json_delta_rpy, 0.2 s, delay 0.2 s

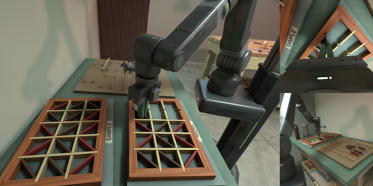R 433 396 34, 0 0 -100, -49 -87 0, 5. Camera 388 796 368, 13 -84 -53, -98 -20 8

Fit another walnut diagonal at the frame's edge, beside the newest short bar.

{"arm": {"position": {"x": -0.1, "y": -0.1, "z": 0.9}, "grip": 0.14}}
